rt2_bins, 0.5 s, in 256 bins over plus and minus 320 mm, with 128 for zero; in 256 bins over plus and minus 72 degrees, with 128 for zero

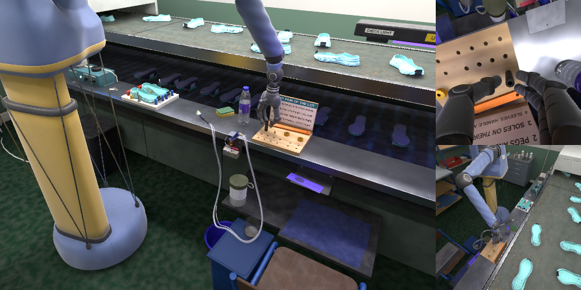R 354 -937 822, 4 4 -100, 57 82 5, 26, tips 0 -25 177, 15 24 178, -15 23 178. Base. Camera -1011 -1080 1562, 80 24 -55, 30 -96 1

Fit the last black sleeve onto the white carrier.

0 128 128 128 128 128 128 237 128 132 128 128 125 128 128 125 128 128 128 128
